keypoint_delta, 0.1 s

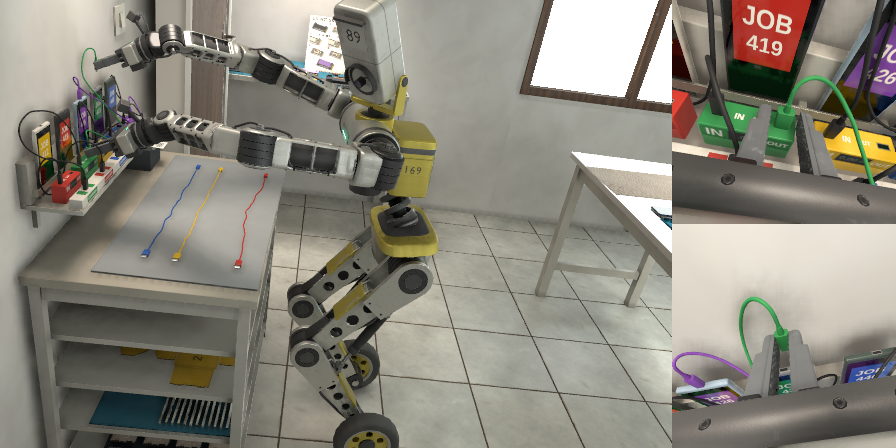R -583 412 1613, -91 42 0, 0 0 100, 11. L -538 578 1408, -91 42 -1, -1 0 100, 26. Base. Camera 792, 6 45 89, 99 -13 0

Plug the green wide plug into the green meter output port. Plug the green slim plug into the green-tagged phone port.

R500500500500500511500500490 L500500500500501505501501496 B500500500
